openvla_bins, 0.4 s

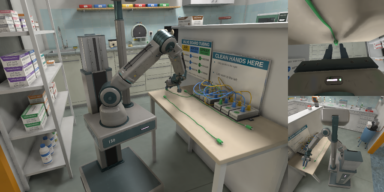R 193 -68 1363, -26 34 91, -92 20 -33, 24. Base. Camera 1193, -5 -93 -37

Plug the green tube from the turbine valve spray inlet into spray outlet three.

124 133 141 128 128 128 55 128 128 128
